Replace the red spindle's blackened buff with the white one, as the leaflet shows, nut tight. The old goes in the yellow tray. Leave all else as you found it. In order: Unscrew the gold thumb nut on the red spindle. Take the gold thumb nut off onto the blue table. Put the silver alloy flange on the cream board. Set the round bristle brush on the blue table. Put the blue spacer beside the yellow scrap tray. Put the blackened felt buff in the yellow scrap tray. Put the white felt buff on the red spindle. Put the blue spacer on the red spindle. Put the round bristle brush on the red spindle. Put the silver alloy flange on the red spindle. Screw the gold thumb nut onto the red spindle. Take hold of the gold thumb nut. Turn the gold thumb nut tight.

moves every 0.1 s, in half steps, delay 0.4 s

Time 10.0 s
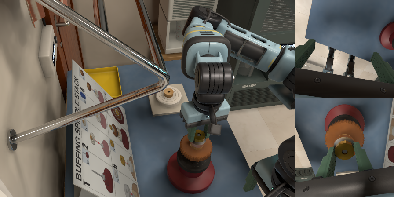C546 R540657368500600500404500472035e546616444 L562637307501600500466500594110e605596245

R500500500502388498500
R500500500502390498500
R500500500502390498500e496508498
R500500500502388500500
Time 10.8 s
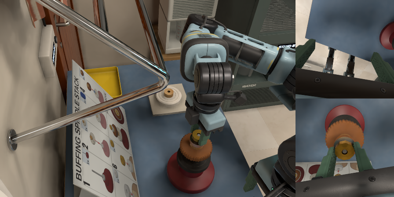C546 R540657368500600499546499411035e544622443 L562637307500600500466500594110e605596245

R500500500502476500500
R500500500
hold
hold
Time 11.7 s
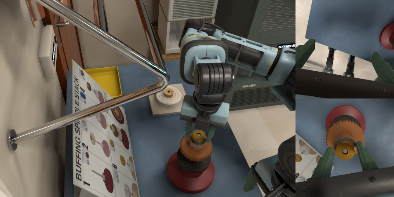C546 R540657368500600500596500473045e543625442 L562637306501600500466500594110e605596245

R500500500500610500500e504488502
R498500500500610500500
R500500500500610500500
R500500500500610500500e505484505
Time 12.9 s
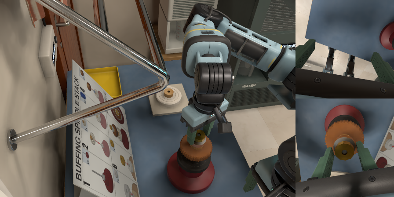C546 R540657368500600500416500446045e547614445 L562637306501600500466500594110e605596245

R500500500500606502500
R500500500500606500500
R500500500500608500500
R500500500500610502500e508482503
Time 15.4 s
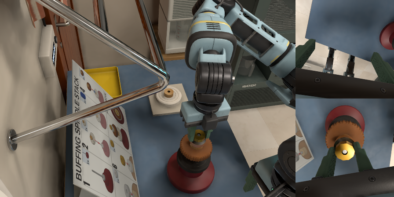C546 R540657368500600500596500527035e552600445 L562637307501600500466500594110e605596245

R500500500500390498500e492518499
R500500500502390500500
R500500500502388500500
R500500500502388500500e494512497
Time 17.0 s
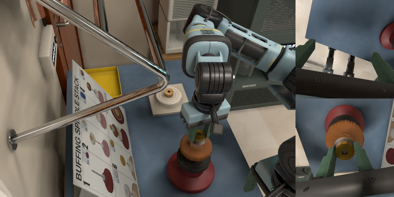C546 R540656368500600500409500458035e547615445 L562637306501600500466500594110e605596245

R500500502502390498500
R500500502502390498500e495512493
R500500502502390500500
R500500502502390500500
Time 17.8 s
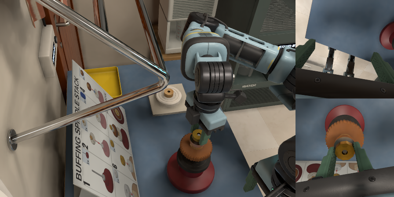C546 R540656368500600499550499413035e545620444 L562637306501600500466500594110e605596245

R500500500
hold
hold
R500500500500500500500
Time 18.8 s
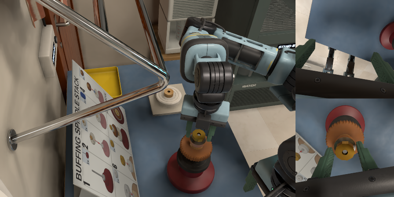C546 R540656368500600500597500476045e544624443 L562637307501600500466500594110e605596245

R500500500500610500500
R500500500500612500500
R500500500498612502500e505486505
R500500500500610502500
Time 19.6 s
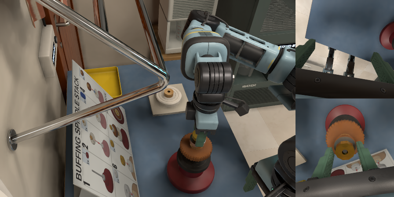C546 R540656368500600500485500401045e545619444 L562637307501600500466500594110e605596245

R500500500498612502500e507484505
R500500500500612500500
R500500500500610500500
R500500500500610500500e506484503
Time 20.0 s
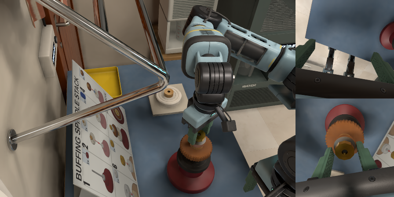C546 R540656368500600500417500444045e546615444 L562638306501600500466500594110e605596245

R502500500500610500500
R500500500500610502500
R500500500500610502500e506484501
R500500500500610500500
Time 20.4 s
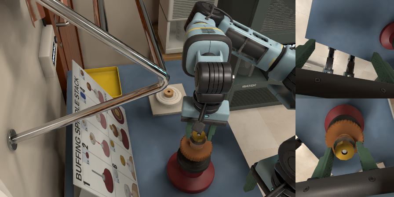C546 R540656368500600500401500514045e547613445 L562637306501600500466500594110e605596245

R500500498500610500500e508480501
R500500500500610500500
R500498500500612502500
R500498500500612502500e508482503
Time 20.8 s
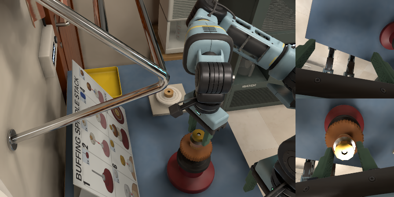C546 R540656368500600500452500588045e549609445 L562637307501600500466500594110e605596245

R500500500500610500500
R500500500500610500500e508480499
R500502500500610500500
R500500500500602500500
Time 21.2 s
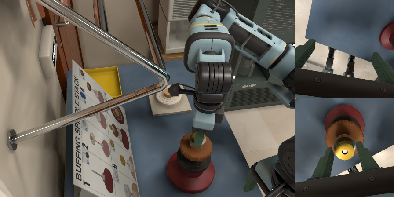C546 R540656368500600500533500594045e550606445 L562637306501600500466500594110e605596245

R500500500500564500500
R500500500500524500500
hold
R500500500500500500460
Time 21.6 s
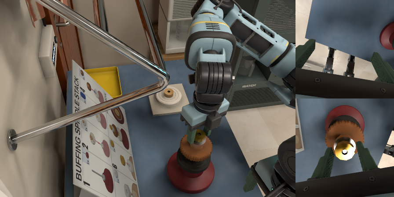C546 R540656368500600500592500540045e552602445 L562637306501600500466500594110e605596245

R500500500500498500460
R500500500500498500460
R500500500500500500490
R500500500500500500490
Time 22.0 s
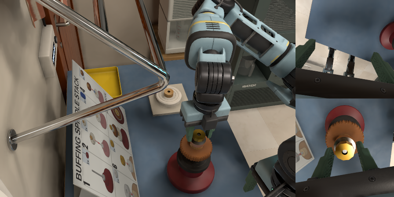C546 R540656368500600500598500521045e552601445 L562637307501600500466500594110e605596245

R500500500500500500490
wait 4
R500500500500454500500e500500500
R500500500500408500500
R500500500500390500500
R500500500500390500500
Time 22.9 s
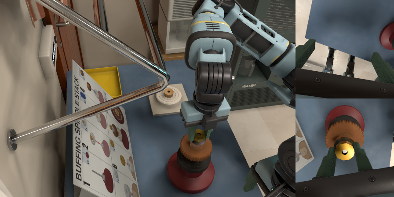C546 R540656368500600500598500522034e552601445 L562637306501600500466500594110e605596245

R500500500500390500500e494514499
R500500500500388500500
R500500500500388500500
R500500500500390498500
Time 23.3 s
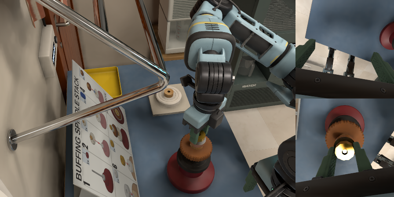C546 R540656368500600500564500576034e551603445 L562637307501600500466500594110e605596245

R500500500500390498500e494512497
R500500500500390500500
R500500500500388500500
R500500500500388500500
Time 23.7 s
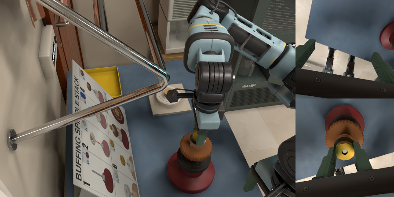C546 R540656368500600500487500599034e550607445 L562637306501600500466500594110e605596245

R500500500500390500500e496510498
R500500500500390500500
R500500500500388500500
R500500500500388500500
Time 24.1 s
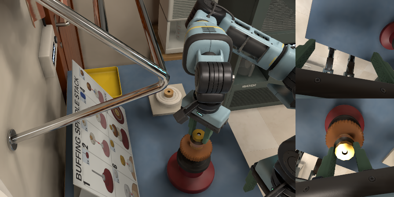C546 R540656368500600500418500557034e548611445 L562637307501600500466500594110e605596245

R500500500502390500500e496510500
R500500500502390500500
R500500500500388498500
R500500500500388498500e496512498
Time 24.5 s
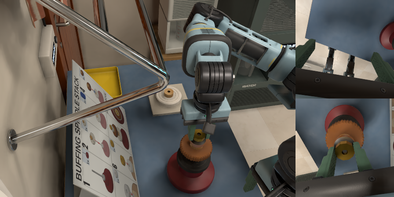C546 R540656368500600500403500477034e547614445 L562637306501600500466500594110e605596245

R500500500502390498500
R500500500502390500500
R500500500502388500500e495514495
R500500500502388500500
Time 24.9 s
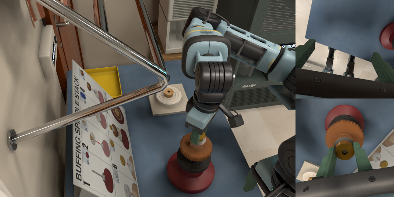C546 R540656368500600499451499413034e546617444 L562637307501600500466500594110e605596245

R500500500502390500500e496508496
R500500500502390500500
R500500500502388500500
R500500500502396500511e496512498
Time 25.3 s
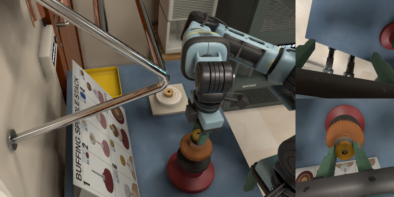C546 R540656368500600500532500405034e545620444 L562637307501600500466500594110e605596245

R500500500500436500500
R500500500500478500500
hold
hold
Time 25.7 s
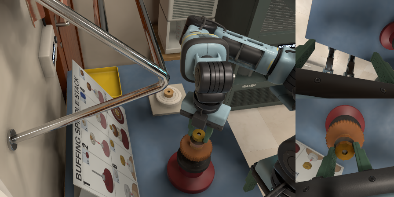C546 R540656368500600500591500459034e544623443 L562638307501600500466500594110e605596245

hold
R500500500500546500500
R500500500500592500500e504488504
R500500500500608500500
R500498500500610502500
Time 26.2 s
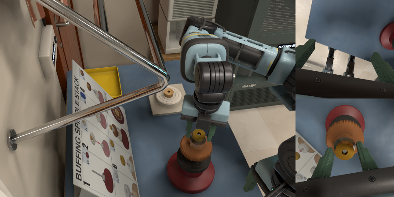C546 R540656368500600500597500477045e544623443 L562637306501600500466500594110e605596245

R500500500500612500500e505484507
R500500500500612500500
R500500500500610502500
R500500500500610502500e505486507
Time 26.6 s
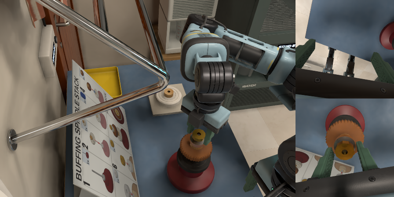C546 R540656368500600500564500423045e544622443 L562637307501600500466500594110e605596245

R500498500498610502500
R500500500498612500500
R500500500500612500500e504488502
R500500500500610500500
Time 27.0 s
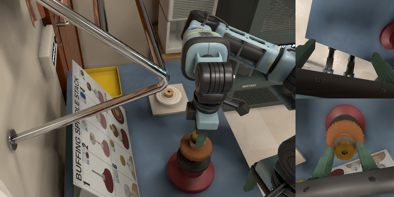C546 R540656368500600501486500401045e545619443 L562637307501600500466500594110e605596245

R500500500500610502500e507482507
R500500500500610502500
R500498500500610500500
R500500500498612500500e506486503
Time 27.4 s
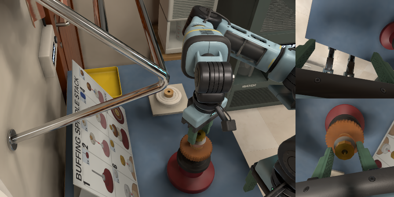C546 R540656368500600500423500436045e546616444 L562637307501600500466500594110e605596245

R500500500498612502500
R502500500500610502500e508480503
R502500500500610500500
R500500500500610500500
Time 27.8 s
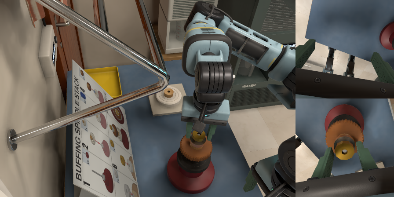C546 R540656368500600500401500513045e547613445 L562637307501600500466500594110e605596245

R498500500500610500500e508482503
R500500500500610500500
R500500500500612500500
R500500500500612500500e508482501
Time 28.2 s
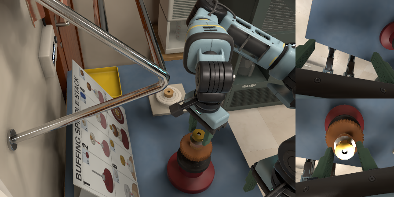C546 R540656368500600500452500588045e549609445 L562637306501600500466500594110e605596245

R500500500500610500500
R500498498500610502500
R500500500500610500500e508482499
R500500500500602500500
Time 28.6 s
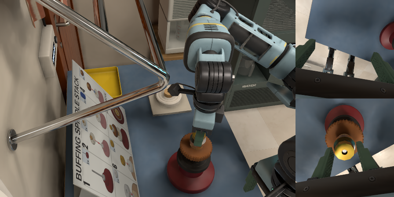C546 R540656368500600500533500594045e550606445 L562637306501600500466500594110e605596245

R500500500500564500500
R502500500500524500500
hold
R500500500500500500460
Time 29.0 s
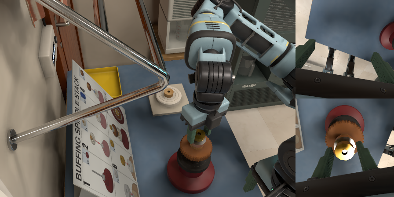C546 R540656368500600500587500549045e552602445 L562637306501600500466500594110e605596245

R500500500500500500460
R500500500500500500460
R500500500500498500467
hold
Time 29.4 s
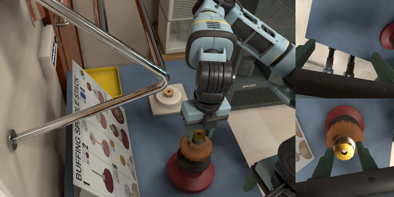C546 R540656368500600500598500522045e552600445 L562637307501600500466500594110e605596245

hold
hold
hold
hold
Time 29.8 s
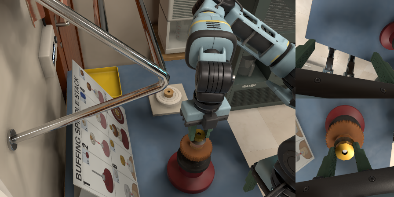C546 R540656368500600500598500522033e552600445 L562637307501600500466500594110e605596245

R500500500500454500500
R500500500500408500500e494512499
R500500500500392500500
R500500500500390500500
R500500500500388500500e494516501
R500500500500390500500
R500500500502390500500
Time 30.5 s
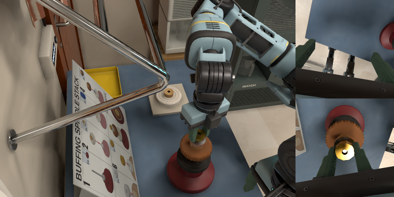C546 R540656368500600500585500553033e552602445 L562637307501600500466500594110e605596245

R500500500502390500500
R500500500502388500500e494512497
R500500500502388500500
R500500500502390500500
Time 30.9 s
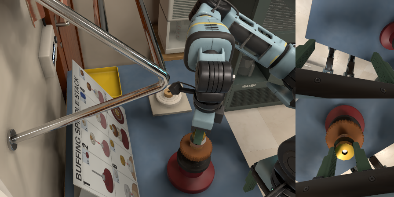C546 R540656368500600500518501598033e550606446 L562638306501600500466500594110e605596245

R500500500502390500500e494512497
R500500500502388500500
R500500500502388500500
R500500502502390500500e494514497
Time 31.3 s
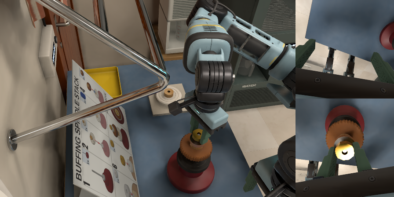C546 R540656368500600499439500580033e549609445 L562637306501600500466500594110e605596245

R500500502502390500500
R500500502502388500500e495510493
R500500500502388500500
R500500500502390500500
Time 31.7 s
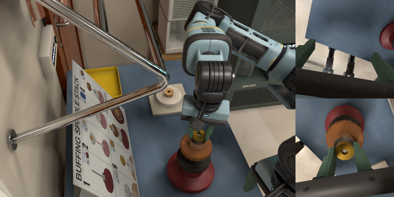C546 R540656368500600499402500519033e547613445 L562637307501600500466500594110e605596245

R500500502502390500500e496510498
R500500502502388500500
R500500502502388500500
R500500502502390500500e496510498
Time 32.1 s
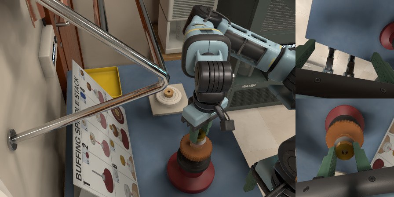C546 R540656368500600499427500432033e546616445 L562637306501600500466500594110e605596245

R500500502502390500500
R500500502502388500500
R500500502502388500500e496508496
R500500502502390500500
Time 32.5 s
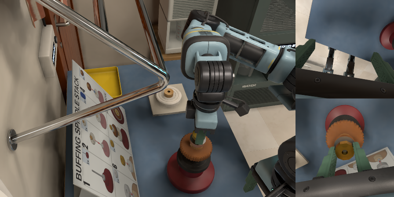C546 R540656368500600499501499400033e545619444 L562637306501600500466500594110e605596245

R500500502502398500512
R500500502502434500500
hold
hold
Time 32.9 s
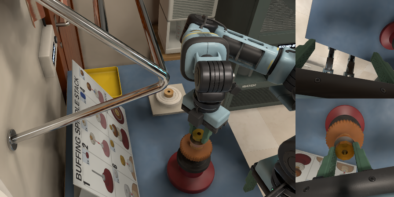C546 R540656368500600500575499433033e544622443 L562637306501600500466500594110e605596245

hold
hold
R500500498500542500500
R500500498500586500500e504484502
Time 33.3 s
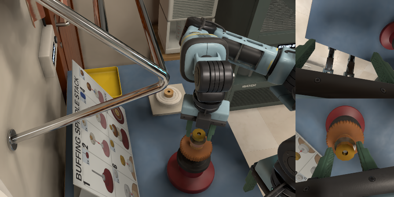C546 R540656368500600500597500477045e544624443 L562637307501600500466500594110e605596245

R500500500500602502500
R500498500498602502500
R500500500498602500500
R500500500500602500500e504486502
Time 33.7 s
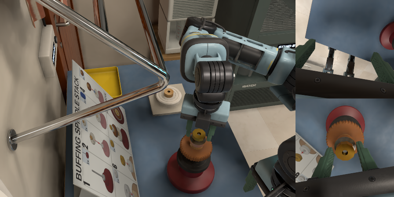C546 R540656368500600500594500465045e544623442 L562637307501600500466500594110e605596245

R500500500500602500500
R500500500500602502500
R500500500500602500500e505486507
R500500500498602500500
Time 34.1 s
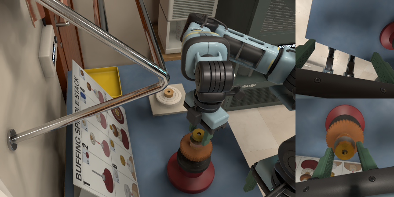C546 R540655368500600500543500410045e545621443 L562637307501600500466500594110e605596245

R500500500498604502500
R500500500500604502500e504486500
R500500500500602500500
R500500498500602500500e505484505
